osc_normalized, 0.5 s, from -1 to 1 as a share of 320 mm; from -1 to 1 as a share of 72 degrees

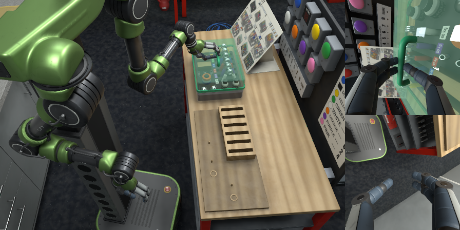R 170 -225 957, 35 -2 -94, 94 -4 35, 40, tips 0 -29 145, 12 28 146, -12 28 146. L 362 577 1019, 84 22 -50, -49 -12 -86, 8, tips 0 10 144, 12 -15 146, -12 -15 147. Base. Camera 468 -673 2077, -18 60 -78, 98 21 -6

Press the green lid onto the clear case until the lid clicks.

[0.002, 0.003, 0.000, 0.000, 0.000, 0.000, 0.37, 0.000, 0.000, 0.000, 0.000, 0.000, 0.000, 0.000, 0.000, 0.000, 0.001, 0.002, 0.019, 0.000, 0.000, 0.000, 1.00, 0.000, 0.000, 0.000, 0.000, -0.003, 0.002, 0.000, -0.005, 0.000, 0.000, 0.000, 0.000]
